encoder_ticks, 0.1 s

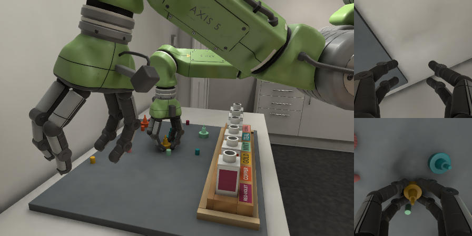R joints -16 26 42 23 144 112 -64, 613 -47 34, 0 0 -100, -74 -68 0, 14, tips 18 -15 147, 18 15 147, -18 15 147, -18 -16 147. L joints 20 12 64 47 127 138 -9, 596 384 207, 23 8 -97, 42 89 18, 55, tips 18 36 147, 18 -36 147, -18 -36 147, -18 35 147. Torso joints 745. Base. Camera 403 651 355, 23 -92 -31, -97 -25 2
1871,2349,2529,2311,3684,3322,1325,14,18,-15,147,18,15,147,-18,15,147,-18,-16,147,2273,2182,2774,2581,3494,3623,1945,55,18,36,147,18,-36,147,-18,-36,147,-18,35,147,745,0,0,2048

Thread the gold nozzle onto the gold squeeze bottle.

1870,2333,2563,2303,3679,3331,1316,2,18,-8,145,18,7,144,-18,8,145,-18,-7,144,2274,2184,2758,2597,3492,3627,1942,56,18,35,147,18,-36,147,-18,-36,147,-18,36,147,748,0,0,2048
